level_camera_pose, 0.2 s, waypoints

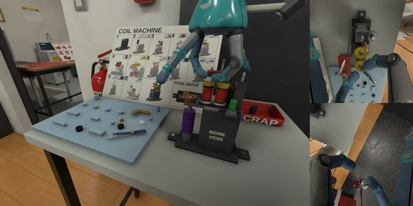R 345 -28 121, 0 100 0, 75 -1 -67, 30, tips 0 -21 111, 94 0 111, 0 22 111, -93 0 111. L 98 66 250, 1 100 -1, 41 -1 -91, 15, tips 0 14 111, 96 0 109, 0 -14 111, -96 0 108. Base. Head 22 24. Camera 216, 0 41 91, 100 0 0
R586493280500600500575499433030t500500500i500500500m500500500r500500500 L525516313501600499541499409015t500500500i500500500m500500500r500500500 B500500500 E500500

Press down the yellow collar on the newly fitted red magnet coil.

Ri503500497r497500497 L525516313501600499541499409008t500496497i499500501m500507496
